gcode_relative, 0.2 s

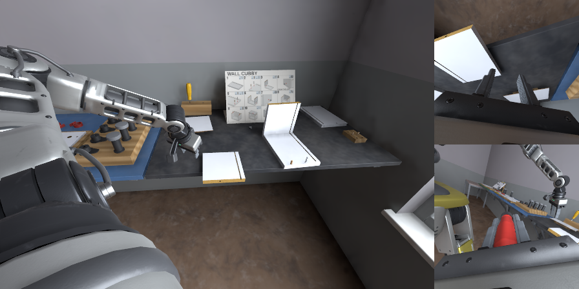R 180 41 892, -35 93 9, 80 25 54, 27. L 390 504 897, 36 27 -89, -35 93 14, 45. Base. Head 46 35. Camera 101 63 1299, 57 58 -58, 71 -70 0

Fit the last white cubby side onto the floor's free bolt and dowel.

T1 G91 G1 X0.0 Y0.0 Z0.0 A0.0 B0.0 C0.0 S16.7
T2 G91 G1 X2.9 Y-13.5 Z-6.1 A11.6 B3.3 C-10.6 S45.5
